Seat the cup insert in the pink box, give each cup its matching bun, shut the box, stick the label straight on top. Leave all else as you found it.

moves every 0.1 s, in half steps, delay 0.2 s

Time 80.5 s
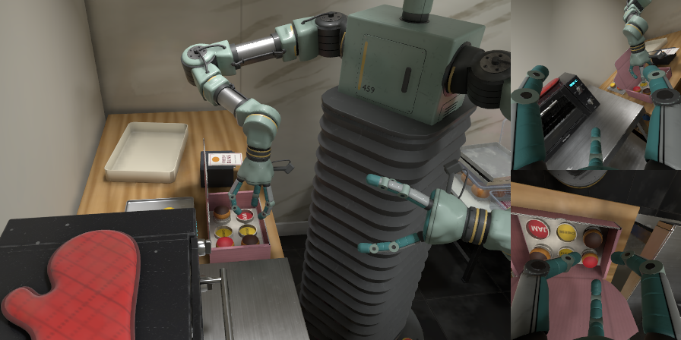C533 R500676476489599490478488403052t500466646i529517647m471518647e464600535 L555622406410507542542504590142t500582647i571459647m429459647e675602397

R470356500520506518500
R454364501520510517500e519374478
R436374498520514515500e521388490
R414390496521520511500e518414500
R392410493521526509500e514438504
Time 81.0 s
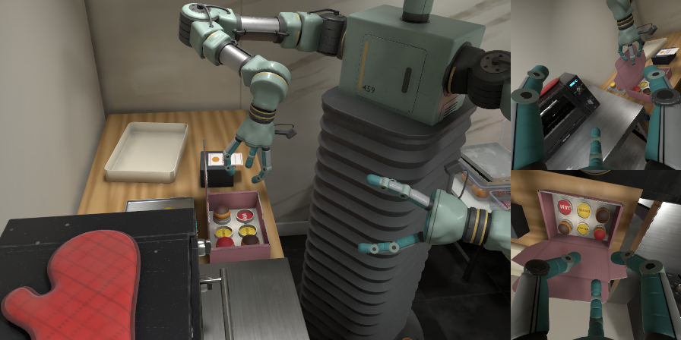C533 R494647476476597504475498403052t500466646i529517647m471518647e467572529 L555622406410507542542504590142t500582647i571459647m429459647e675602397

R376440491518532504500
R364472488514538502500
R365506486508542499500
R373538485504546498500
R393566483498548496500
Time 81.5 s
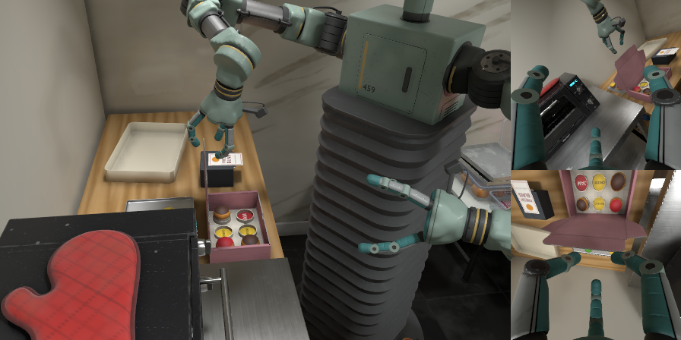C533 R470633474476595522455509411052t500466646i529517647m471518647e468565529 L555622406410507542542504590142t500582647i571459647m429459647e675602397

R414588482495550495500
R436606480491548495500
R452620478488548497500
R468632480486546498500
R480640480484544498500
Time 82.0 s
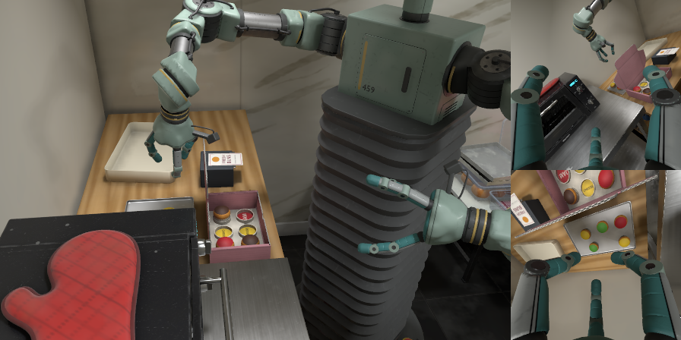C533 R451648470488596527428511432052t500466646i529517647m471518647e467579522 L555622406410507542542504590142t500582647i571459647m429459647e675602398

R490642483484540500500
R498644484484536500500
R502642486486530500500
R505640491490524501500
R505624495492516501500
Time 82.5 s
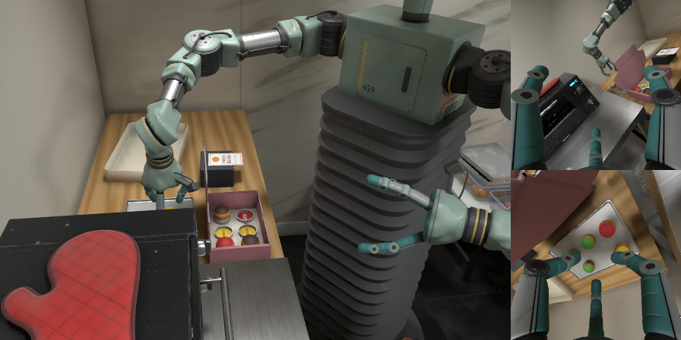C533 R447677465497598520411506455052t500466646i529517647m471518647e469599518 L555622406410507542542504590142t500582647i571459647m429459647e676602398

R504600497494510501500
R502566500
R502534502
hold
hold
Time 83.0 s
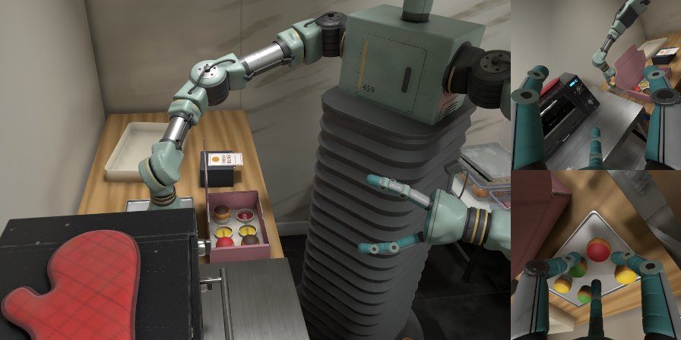C533 R448700463499599516407504464052t500466646i529517647m471518647e474612514 L555622406410507542542504590142t500582647i571459647m429459647e676602398

hold
R502498502t500496500i504502500m496501500
R502502502t500495500m496502500
R502506500i504502500
R504510500
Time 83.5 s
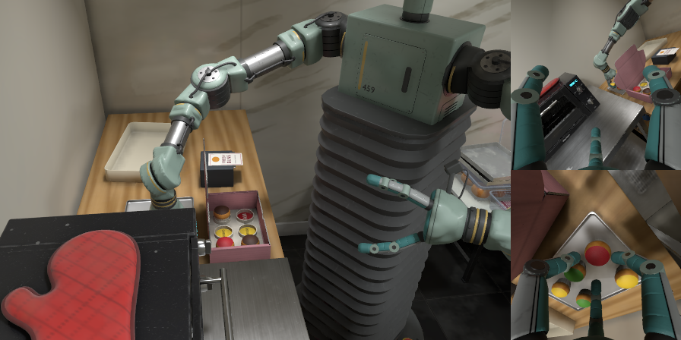C533 R448701463498599515407504464058t500463646i532518647m468519647e474613514 L555622406410507542542504590142t500582647i571459647m429459647e675602398

R504510500
R504510500
R502512502
R502512502
R502512504
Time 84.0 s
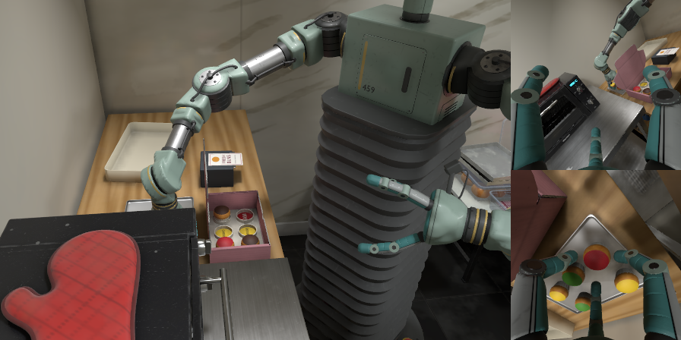C533 R448704463498599515407504464062t500461646i534519647m467520647e475615513 L555622406410507542542504590142t500582647i571459647m429459647e675602398

R502512504
R502512504
R502512504
R502512502
R502512504
